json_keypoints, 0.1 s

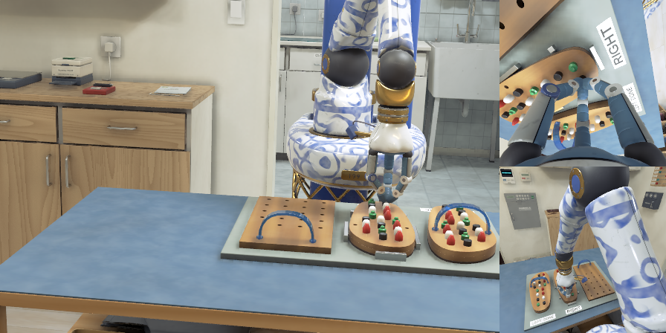R 435 102 858, 1 0 -100, -48 88 0, 0, tips 0 -6 147, 5 3 146, -6 4 147. Base. Camera 1938 19 1269, -96 -13 -24, -14 99 3
{"arm": {"points": [434.5, 101.8, 978.0, 440.2, 93.0, 858.1, 430.7, 110.6, 858.0], "thumb": [0.0, -6.4, 146.7], "index": [5.1, 3.3, 145.8], "middle": [-6.2, 3.6, 146.9]}, "base": [0.0, 0.0, 0.000]}

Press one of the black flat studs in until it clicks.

{"arm": {"points": [438.3, 101.1, 990.2, 444.4, 91.8, 870.3, 434.2, 110.7, 870.2], "thumb": [0.0, 5.9, 140.0], "index": [-8.9, -5.4, 137.7], "middle": [8.9, -5.1, 137.0]}}
